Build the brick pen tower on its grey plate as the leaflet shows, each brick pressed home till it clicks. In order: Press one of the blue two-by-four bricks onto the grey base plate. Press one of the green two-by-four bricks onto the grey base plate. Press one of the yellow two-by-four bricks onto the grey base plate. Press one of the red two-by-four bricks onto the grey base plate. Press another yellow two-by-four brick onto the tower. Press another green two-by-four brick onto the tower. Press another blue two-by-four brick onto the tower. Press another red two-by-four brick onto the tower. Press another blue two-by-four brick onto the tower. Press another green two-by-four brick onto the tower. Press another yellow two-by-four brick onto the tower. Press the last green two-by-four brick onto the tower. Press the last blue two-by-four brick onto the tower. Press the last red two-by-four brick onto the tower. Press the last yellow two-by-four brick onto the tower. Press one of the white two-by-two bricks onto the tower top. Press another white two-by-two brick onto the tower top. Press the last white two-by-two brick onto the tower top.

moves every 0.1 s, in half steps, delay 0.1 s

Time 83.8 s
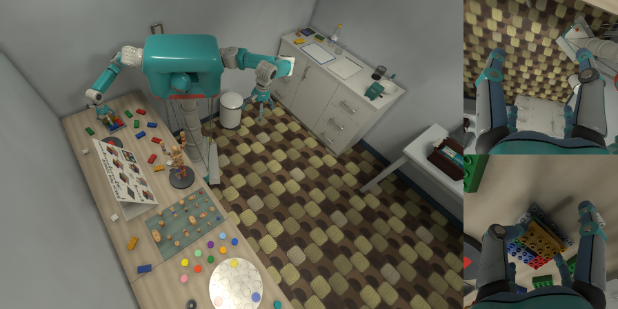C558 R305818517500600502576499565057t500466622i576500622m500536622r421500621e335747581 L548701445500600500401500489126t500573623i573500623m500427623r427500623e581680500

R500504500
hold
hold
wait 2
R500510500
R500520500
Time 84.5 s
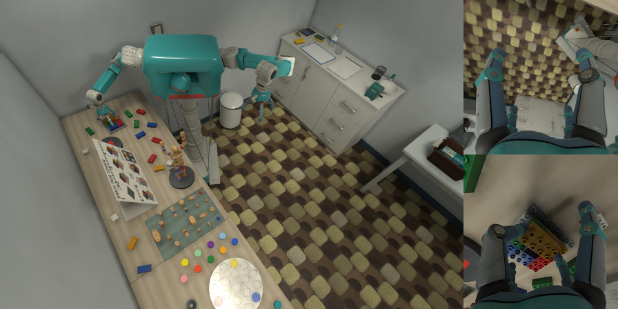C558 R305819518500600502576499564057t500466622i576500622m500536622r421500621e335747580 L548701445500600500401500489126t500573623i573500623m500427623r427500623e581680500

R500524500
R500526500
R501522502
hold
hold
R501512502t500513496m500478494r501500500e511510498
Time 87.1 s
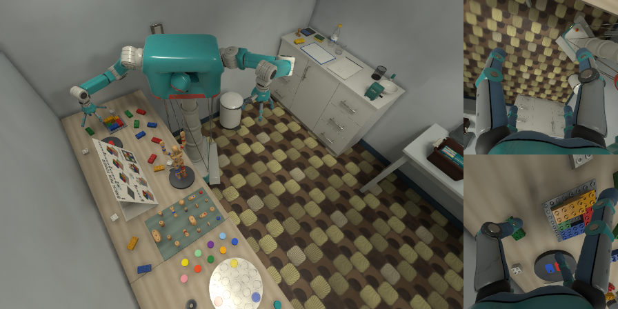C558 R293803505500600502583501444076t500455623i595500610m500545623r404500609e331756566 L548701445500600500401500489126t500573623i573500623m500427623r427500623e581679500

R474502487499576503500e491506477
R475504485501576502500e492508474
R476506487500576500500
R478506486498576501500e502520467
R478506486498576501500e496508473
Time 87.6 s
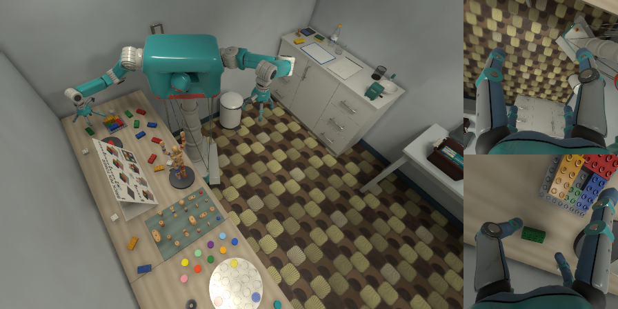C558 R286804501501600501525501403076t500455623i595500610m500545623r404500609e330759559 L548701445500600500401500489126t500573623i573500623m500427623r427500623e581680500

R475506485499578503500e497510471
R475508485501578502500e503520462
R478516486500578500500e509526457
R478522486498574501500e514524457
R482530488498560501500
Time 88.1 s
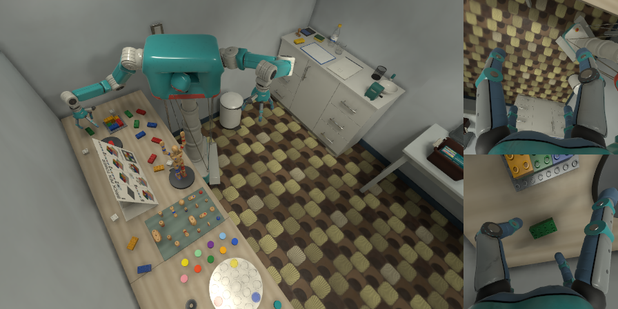C558 R280808497501600500454501411076t500455623i595500610m500545623r404500609e330764550 L548701445500600500401500489126t500573623i573500623m500427623r427500623e581680500

R488532494500542500500
R493520497501522502500
hold
R501500502500500500500
hold
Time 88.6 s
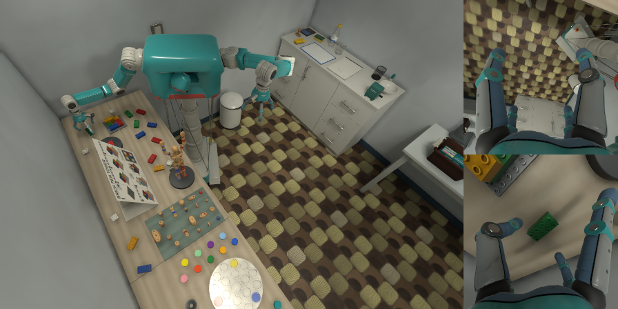C558 R277813496500600500432500427076t500455623i595500610m500545623r404500609e332767543 L548701445500600500401500489126t500573623i573500623m500427623r427500623e581679500

R499498503500500500500
hold
R500498500
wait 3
R501514497t500508500m500492500
R503526493t500503500i501500499m500496500
R504520495t500512499i499500500m500482497r503500503
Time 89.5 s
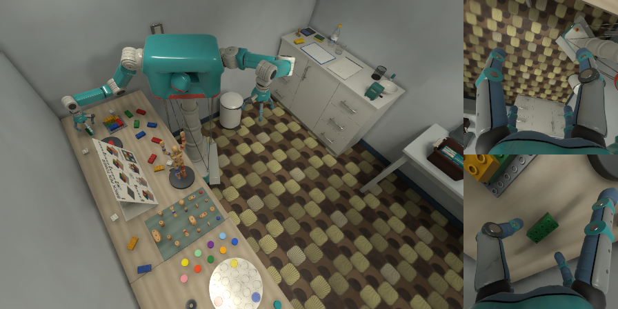C558 R278816495500600500432500427070t500459623i595500610m500542623r404500609e332767543 L548701445500600500401500489126t500573623i573500623m500427623r427500623e581679500

Rt500505500i502500498m500495500r500500499
R500498500m500495500
Rt500503500m500496500r499500499
Rt500512497i501500499m500482495r501500500
Rt500502500i502500498m500496500r498500498
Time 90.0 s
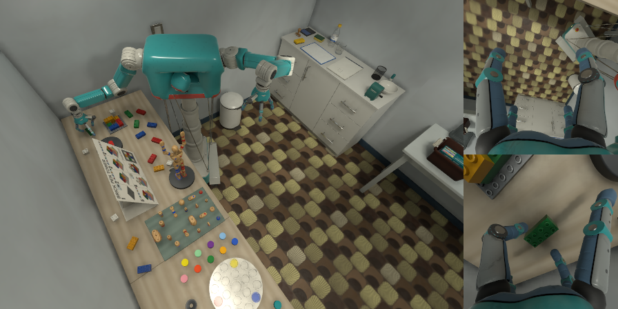C558 R278818495500600500432500427052t500466623i594500611m500532623r406500611e333768542 L548701445500600500401500489126t500573623i573500623m500427623r427500623e581679500

R500506500t500500501m500500501
R498522501t500501502i503500497m500500503r496500496
R500532500t500503501
R501528502500502500500t500504500
R501518502t500505500m500495500
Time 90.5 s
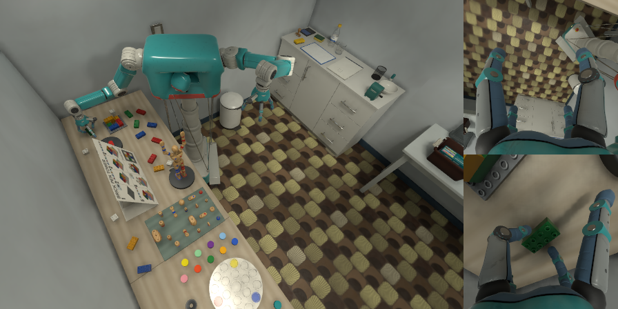C558 R278823495500600500432500427040t500472623i593500612m500525623r407500612e334768541 L548701445500600500401500489126t500573623i573500623m500427623r427500623e581679500

R500510500t500505500m500494500
Rt500505500m500494500
Rt500505500m500494500
R499498503t500503500m500499499
Rt500510495i502500498m500484492r497500498
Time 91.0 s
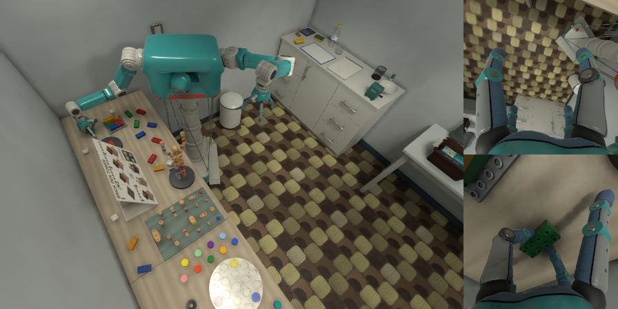C558 R278825495500600500431500428029t500477624i593500612m500520624r407500612e334769541 L548701445500600500401500489126t500573623i573500623m500427623r427500623e581679500

Rt500519490i500500499m500471482r500500499
Rt500525484i497500502m500464473r503500502
Rt500524485i496500503m500465474r505500504
R500486500t500525485i497500502r505500504
R500464500i498500501r506500504
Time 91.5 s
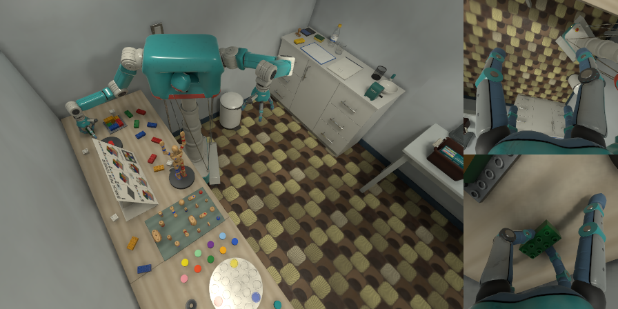C558 R278825495500600500431500428025t500480622i586500616m500518623r410500613e334769541 L548701445500600500401500489126t500573623i573500623m500427623r427500623e581679500

R511440505r506500504
R530426511497502499500i501500499r506500504
R557434519497504499500r506500503
R581456529500506500500i503500498r506500503e545512554
R594478535500510500500e544500574
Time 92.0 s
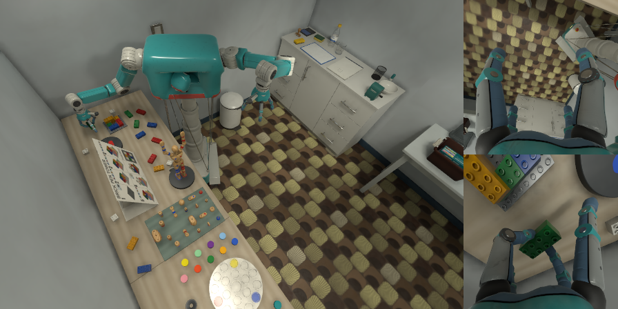C558 R287810498499600499430499429025t500480622i581500620m500518623r419500619e337769547 L548701445500600500401500489126t500573623i573500623m500427623r427500623e581679500

R599490534500512500500r505500502e537486586
R587500527501510497500e527478574
R564512519501508497500e516480552
R537514511502506499500e508488529
R513508505
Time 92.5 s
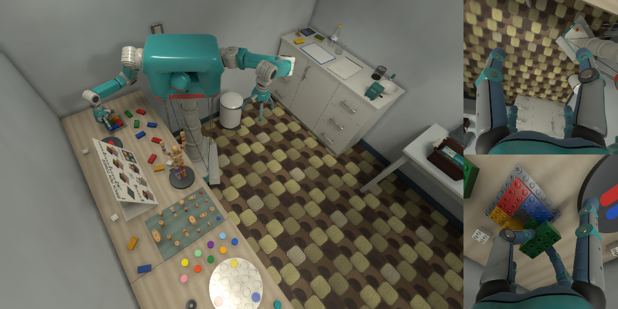C558 R309810505500600500424500436025t500480622i582500620m500518623r424500621e346766566 L548701445500600500401500489126t500573623i573500623m500427623r427500623e581679500

R501502502501500497500
hold
hold
hold
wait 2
R504502499
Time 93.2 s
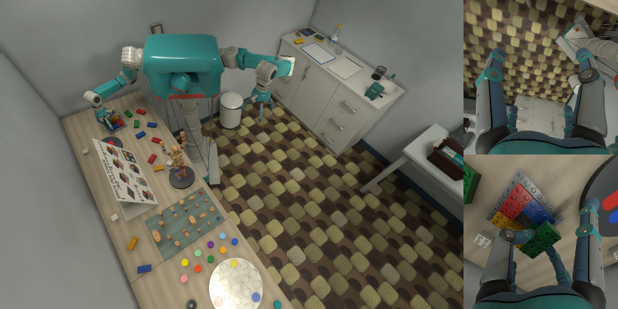C558 R309811505501600501423501436025t500480622i582500619m500518623r424500621e346765567 L548701445500600500401500489126t500573623i573500623m500427623r427500623e581679500

R509508499
R507520500
R503528501
R500526500
R498518501
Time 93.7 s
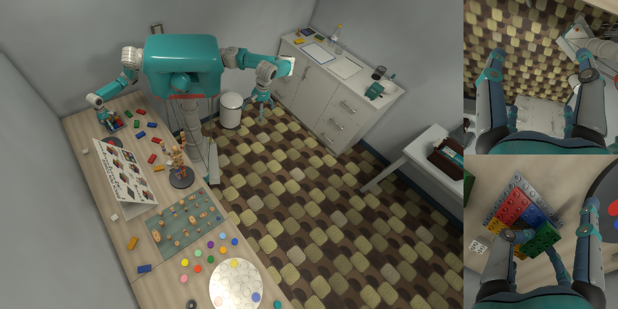C558 R311816505501600501423501436025t500480622i582500619m500518623r424500621e347766567 L548701445500600500401500489126t500573623i573500623m500427623r427500623e581679500

R499512503
R499508503
hold
hold
hold
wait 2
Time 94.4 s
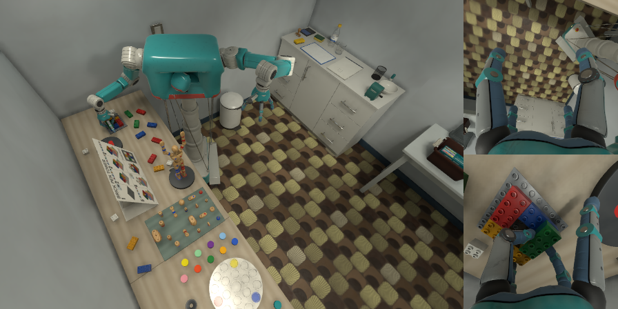C558 R311818505501600501423501436025t500480622i583500619m500518623r424500621e348767567 L548701445500600500401500489126t500573623i573500623m500427623r427500623e581679500

R500510500
R500520500
R501524502
R499526503
R499524503
hold
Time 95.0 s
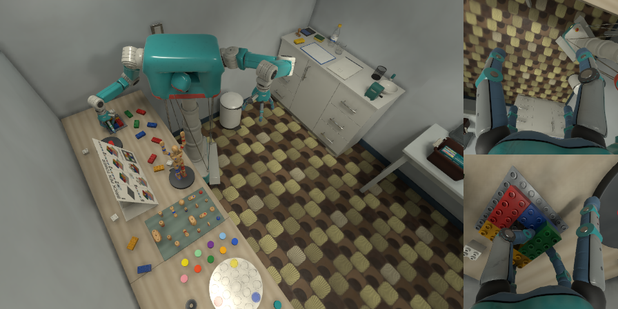C558 R310820505500600500423500436024t500479622i583500619m500517621r424500621e349767566 L549702445500600500401500489126t500573623i573500623m500427623r427500623e581679500

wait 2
R501512502t500513494i501500499m500481491
R501506502t500501500i501500500m500499500
R501500502t500499500m500501500
R501492502t500498500i501500499m500502500
R500482500t500497500m500502500
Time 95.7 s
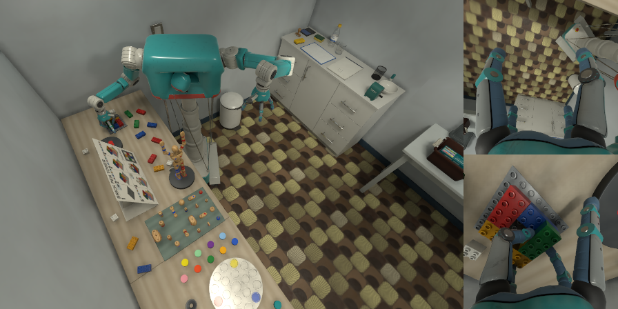C558 R310820505501600501423501436028t500478622i582500619m500519622r424500621e348767566 L548701445500600500401500489126t500573623i573500623m500427623r427500623e581680500

R497472499498500501500t500492500i504500497m500509500r494500497
R498474501t500489500i509500494m500512501r489500494
R498476501t500493500i511500492m500511501r485500491
R488442501498494501500t500497501i509500493m500507501
R474404501494486502500r492500494e442452525
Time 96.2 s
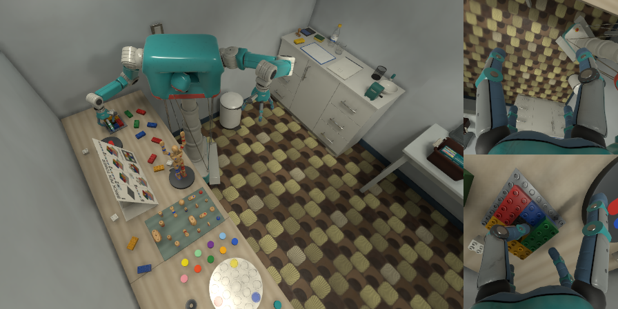C558 R310814505500600500423500436049t500467622i590500614m500529622r416500617e347766567 L548701445500600500401500489126t500573623i573500623m500427623r427500623e581679500

R457392501491478501500i503500497r494500496e412420534
R440396498491470501500e416420519
R431400492494466502500i502500498m500501500r497500497e420418507
R428402484495466503500i502500498r498500498e424418496
R434400478495468503500e434432482
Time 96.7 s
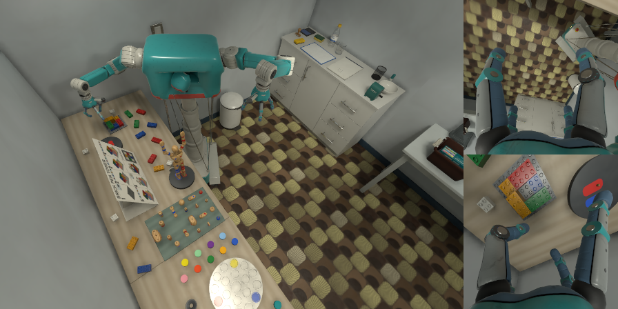C558 R297787504499600493440494420052t500467623i591500613m500532623r406500610e327747572 L548701445500600500401500489126t500573623i573500623m500427623r427500623e581679500

R440398473496472505500
R451398468499476506500e445436465
R462398463501478504500e446418467
R474396455501482504500e450422459
R487398446501486504500
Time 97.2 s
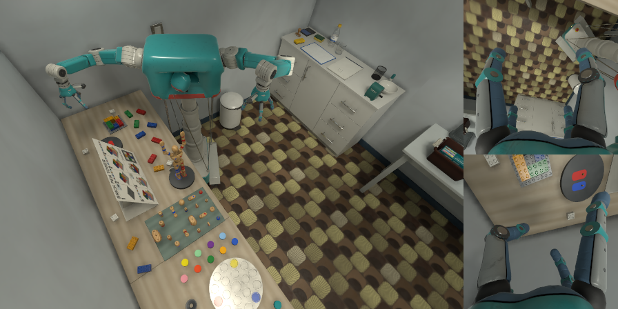C558 R282760496497600491463490408052t500467623i590500614m500533623r404500608e311727565 L548701445500600500401500489126t500573623i573500623m500427623r427500623e581679500

R503402437501490504500e461428444
R520406430501494504500e467422442
R541414426502504506500e473430433
R556426423503514505500e479440424
R570440422505524504500e486440420
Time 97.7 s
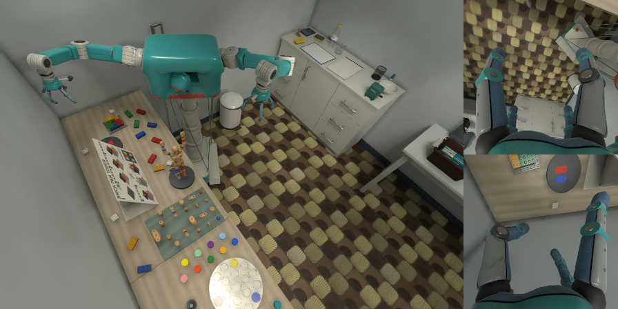C558 R286734478493599491470490405052t500467623i590500614m500533623r404500608e301708549 L548701445500600500401500489126t500573623i573500623m500427623r427500623e581679500

R577452425505532504500e494434417
R567468439505532504500e501438431
R548482457504528502500
R524492479501516502500
R505496494
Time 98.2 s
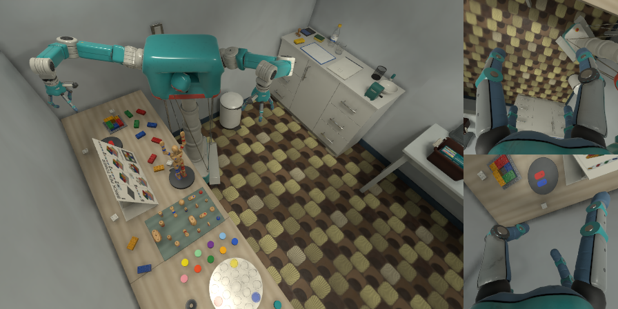C558 R303723460489599499447493416052t500467623i590500614m500533623r404500608e299692529 L548702445500600500401500489126t500573623i573500623m500427623r427500623e581680500

hold
R499498503499500498500
hold
B500500505
B500500514
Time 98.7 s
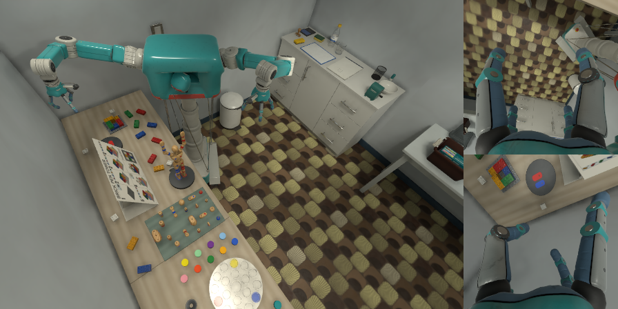C558 R304723459489599499445493417052t500467623i590500614m500533623r404500608e299691528 L548701445500600500401500489126t500573623i573500623m500427623r427500623e581680500

B500500527
R501498502 B500501537
L502498503 B500502546
B500503554
R501498497 B500503562
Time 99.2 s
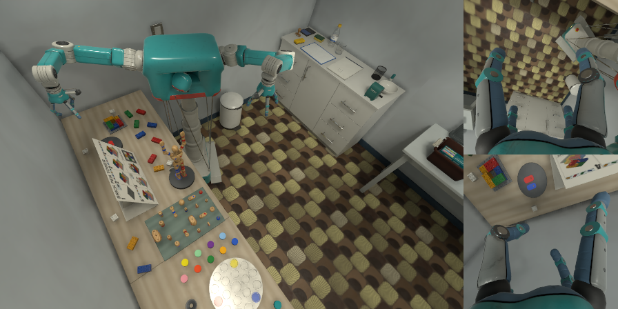C558 R312723445489599498454493412052t500467623i590500614m500533623r404500608e301691513 L557701456500600500402500479126t500573623i573500623m500427623r427500623e584680514

L501496502 B500504568
R500498500 B500506573
R502498499 L501498502 B500508577
B500510579
B500511579
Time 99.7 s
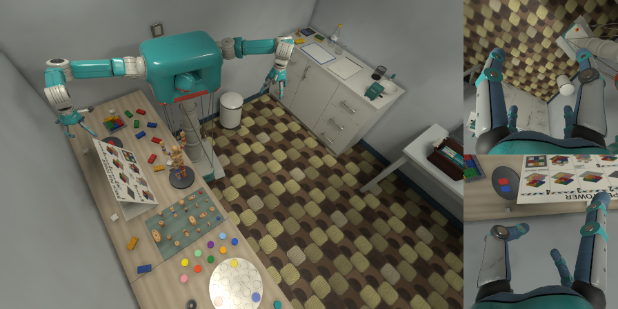C558 R339723413490599495477493403052t500467623i590500614m500533623r404500608e311691476 L573701486500600500411500455126t500573623i573500623m500427623r427500623e584680549

B499513577
R500498500 L500498500 B498516573
B498518570
B499520569
B499522563
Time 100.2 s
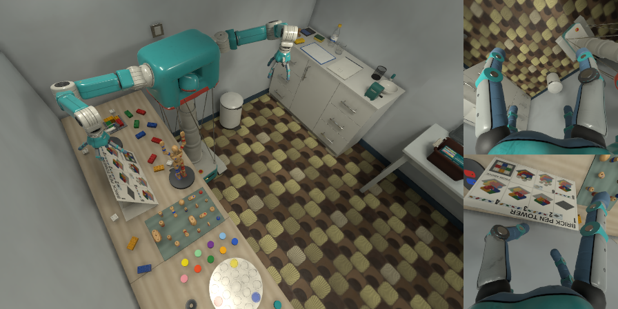C558 R378723386492599492506493400052t500467623i590500614m500533623r404500608e333690439 L582701522500600500427500432126t500573623i573500623m500427623r427500623e575680586

R500498500 B500523554
B501525549
R498498502 B502526540
L500498498 B503528529
L500498498 B503528521
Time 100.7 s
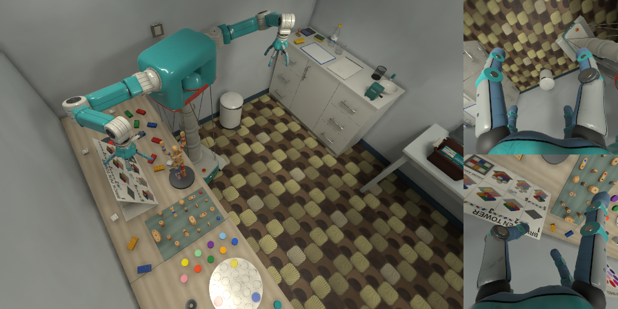C558 R407723375493599491525493403052t500467623i590500614m500533623r404500608e353691418 L581701547500600500441500419126t500573623i573500623m500427623r427500623e562680609

R498498500 B504529508
L498498499 B507529503
L498496501 B512530495
R502498501 B518530481
R503500499 L506500495 B523529472
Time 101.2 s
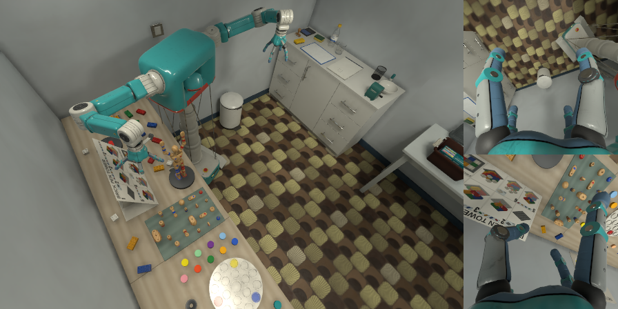C558 R419723372494599490531492405052t500467623i590500614m500533623r404500608e363691411 L581701556500600500447500415126t500573623i573500623m500427623r427500623e558680615

L502498494 B529529467
B535528462
R498496501 B540526459
L500498500 B546525456
B551523454
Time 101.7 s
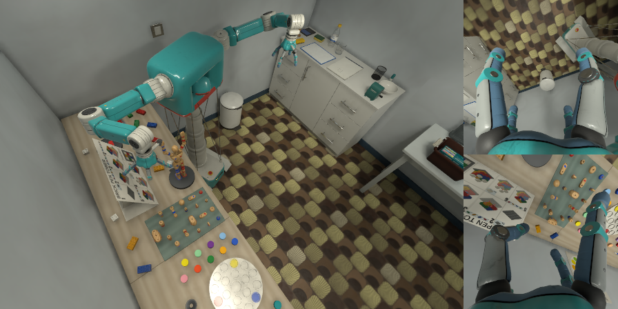C558 R429723365494599490529493405052t500467623i590500614m500533623r404500608e373691405 L595701545500600500446500416126t500573623i573500623m500427623r427500623e573680605

B556521452
B561520450
B564518449
B567516448
L498498500 B571513447
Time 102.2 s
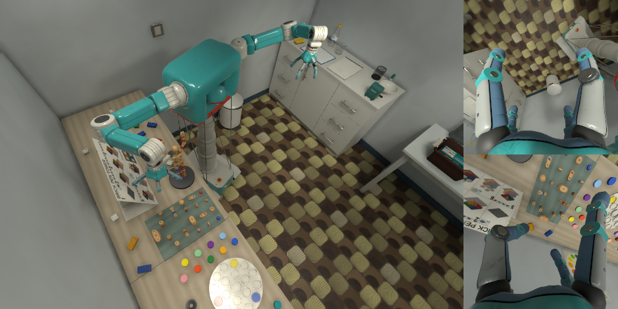C558 R442723351493599491523493403052t500467623i590500614m500533623r404500608e388691395 L620701519500600500440500420126t500573623i573500623m500427623r427500623e602680580

B574511446
B575509446
R500500498 B576507445
B578505445
R498498500 B577502445
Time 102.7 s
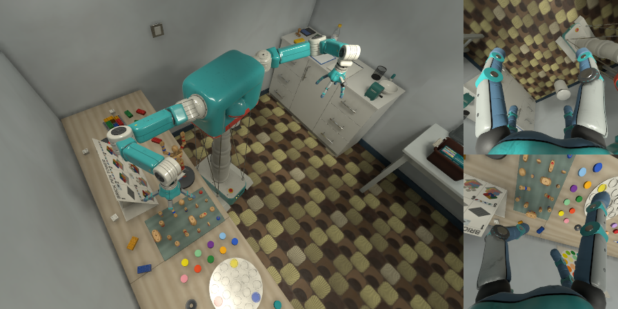C558 R457723332492599491514493401052t500467623i590500614m500533623r404500608e408691381 L650701483500600500433500426126t500573623i573500623m500427623r427500623e638680546

B576500447
L498498498 B575498452
B573497459
R500498500 B570496465
B568495470
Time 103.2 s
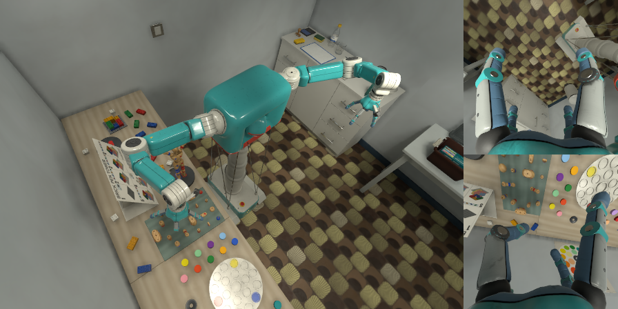C558 R466723313491599493501493400052t500467623i590500614m500533623r404500608e424691368 L677701437500600500424500435126t500573623i573500623m500427623r427500623e674680501

B564494475
L498498502 B560494482
R500498500 L498496504 B557493488
L499496506 B552493493
B547493499
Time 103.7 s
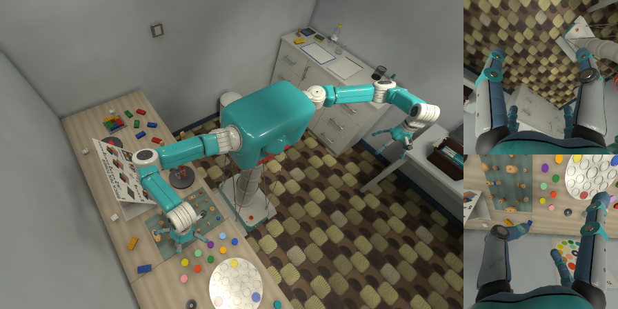C558 R472723295490599494489493401052t500467623i590500614m500533623r404500608e436691355 L696702394500600500417500445126t500573623i573500623m500427623r427500623e699680458

B542493505
B538493508
B531493510
B526492513
B520492515
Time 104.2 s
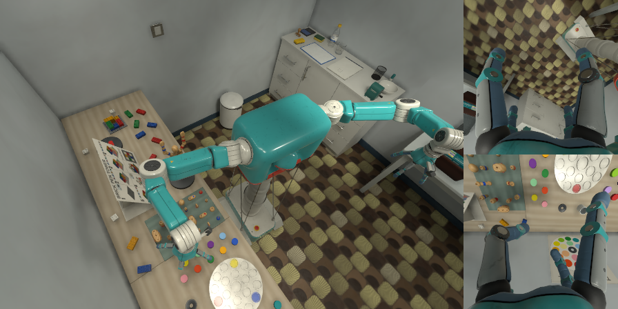C558 R476723283490599495482493402052t500467623i590500614m500533623r404500608e443691345 L705702367500600500413500450126t500573623i573500623m500427623r427500623e713680431

B514492517
B508492516
hold
hold
hold
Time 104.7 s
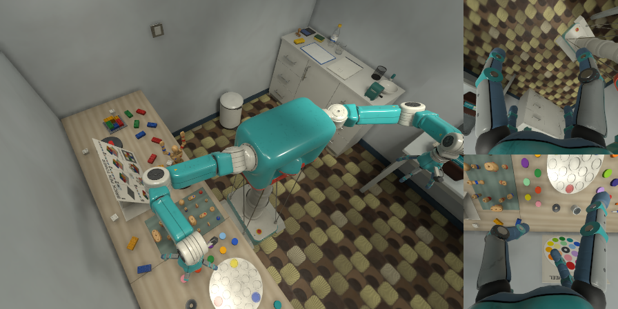C558 R481723275490599494484493401052t500467623i590500614m500533623r404500608e448691337 L709702364500600500414500449126t500573623i573500623m500427623r427500623e716680428

hold
hold
hold
hold
hold
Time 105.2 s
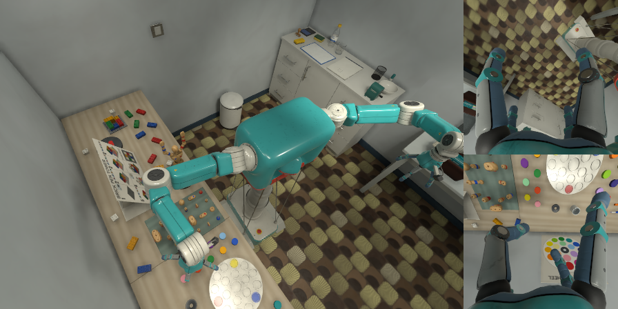C558 R481723275490599494485493401052t500467623i590500614m500533623r404500608e448691336 L709702364500600500414500448126t500573623i573500623m500427623r427500623e716680428

R498502502e500510498 L498500502 B500500500
R500512500e501538492 L500512500e500516500
R500528500e502566486 L500530500e500532500
R500542500e503578485 L500542500e502542502
R500546500e502574489 L500546500e503542504
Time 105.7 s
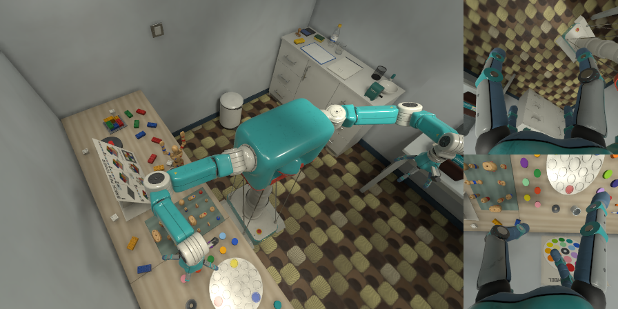C558 R481726275490599494485493401052t500467623i590500614m500533623r404500608e448699335 L709705364500600500414500448126t500573623i573500623m500427623r427500623e716683428

R500538500e503558493 L498538502e500538502
R500538502e501550496 L498538502e500542500
R500540502e502548498 L500540502e500544500
R498540500e500546500 L500538500e500544498
R498530500e502540498 L498528500e499540496
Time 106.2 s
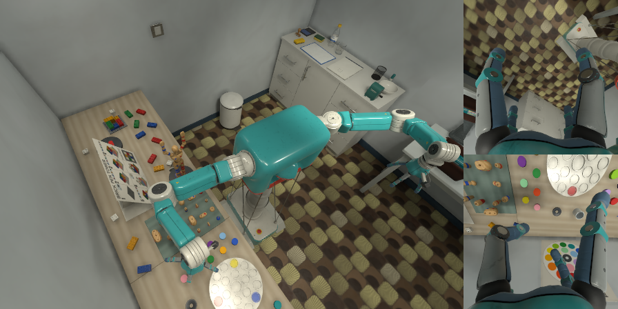C558 R481739275490599494485493401052t500467623i590500614m500533623r404500608e449715333 L709718364500600500414500448126t500573623i573500623m500427623r427500623e716695429

R498512502 L498512502
L498500502
hold
hold
hold
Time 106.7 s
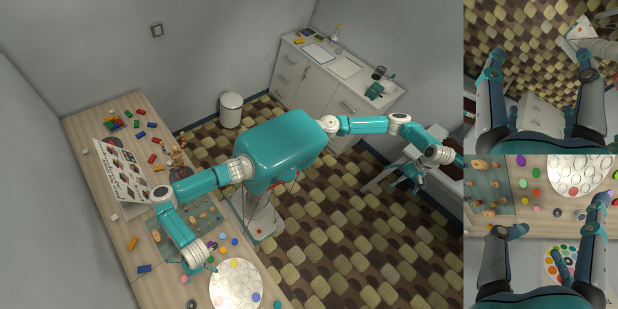C558 R481743275490599494485493401052t500467623i590500614m500533623r404500608e449720333 L709721365500600500414500448126t500573623i573500623m500427623r427500623e716700428

R479522498502496500500e491504518
R454546494502490498500e484504533
R430566494503486495500e479500544
R416578495503484495500e480506546
R409582500504484497500e483526540 L500500502
